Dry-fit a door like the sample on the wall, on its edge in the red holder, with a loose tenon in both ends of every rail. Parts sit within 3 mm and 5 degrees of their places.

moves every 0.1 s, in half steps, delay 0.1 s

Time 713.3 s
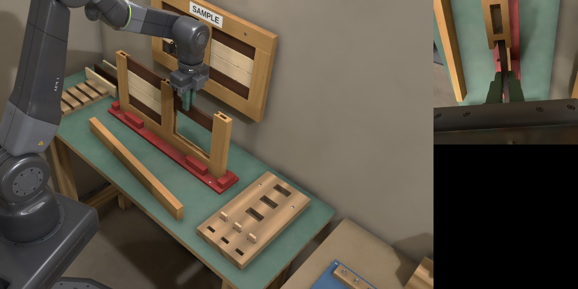C542 R500704504500600499568501574009e440591460

R496580497
R498580500
R498572500
R498556500
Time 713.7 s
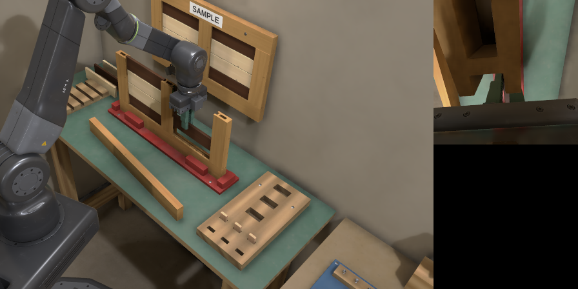C542 R500721504500600499568501574009e446597467

R498540498
R498526498
R498512498
hold
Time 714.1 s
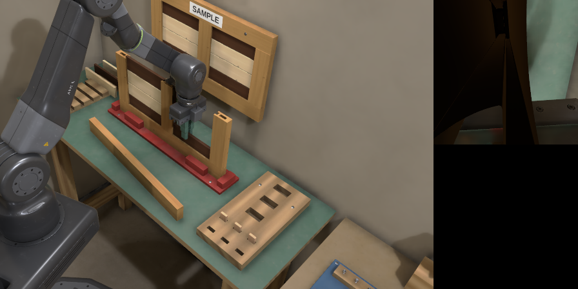C542 R500727504500600500567500574009e448599470

hold
hold
R498502498500500500519
hold
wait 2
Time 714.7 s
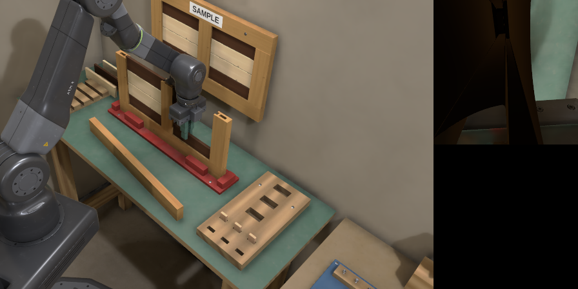C542 R500728504500600500567500574028e449600470

R498498500
hold
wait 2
R498474498
R498444500
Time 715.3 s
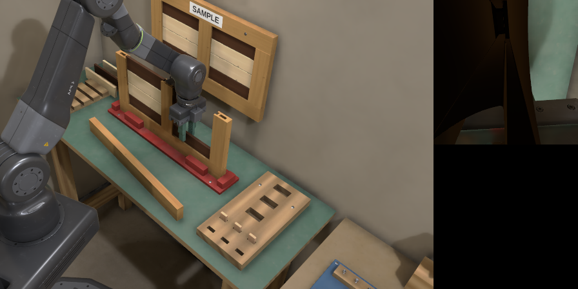C542 R500726504500600500567500574028e448599469

R498416500
R496402501
R491392505
R489390508
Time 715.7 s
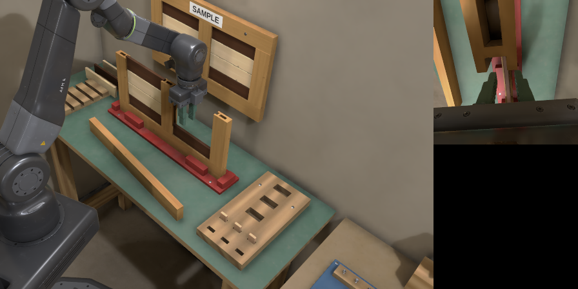C542 R499706505500600500568500574028e440591460

R484392514
R479394519
R471400528
R462408536
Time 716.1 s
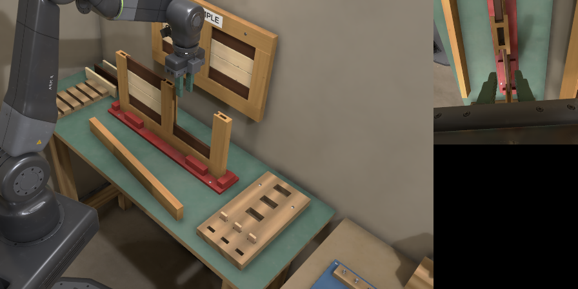C542 R495684509500600500567500574028e432586454

R447424550
R435444562
R427474571
R425496575
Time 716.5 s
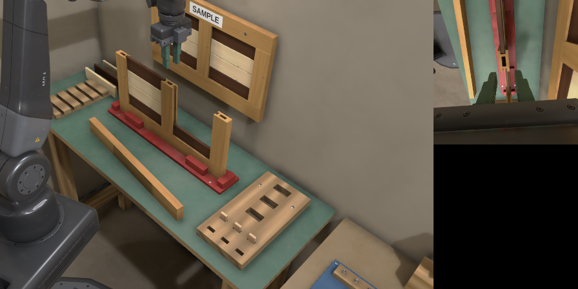C542 R484672520501600500568500574028e427585453

R423512574
R423516574
R423518574
R423518574
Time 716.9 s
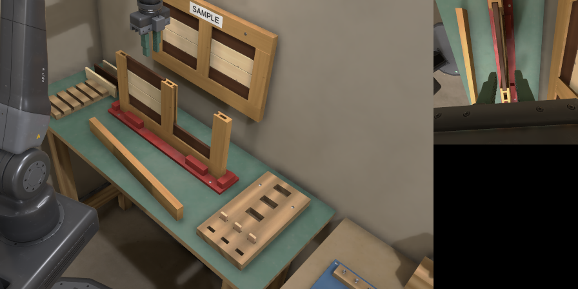C542 R466675539500600499568500574028e421587463

R423516574
R423516574
R423518572
R425518573
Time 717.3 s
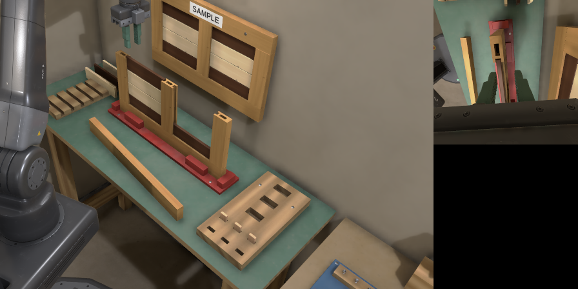C542 R450679555500600499568500574028e417592473

R425518575
R425518575
R425524573
R428532569
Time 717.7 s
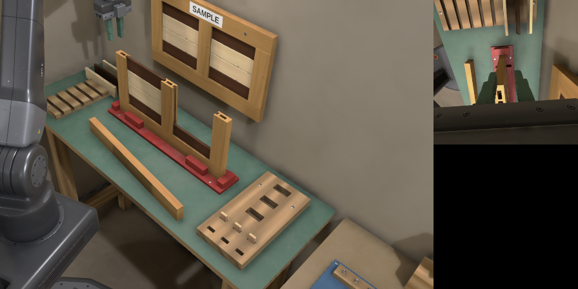C542 R434683571500600499568500574028e411600485

R433548564
R440562557
R451578549
R461588538
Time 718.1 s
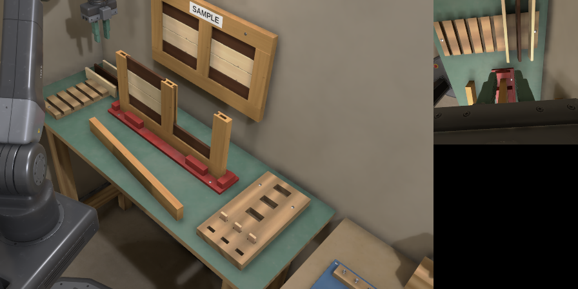C542 R421696585500600499568500574028e405610498

R471596528
R479602519
R486602512
R491598507
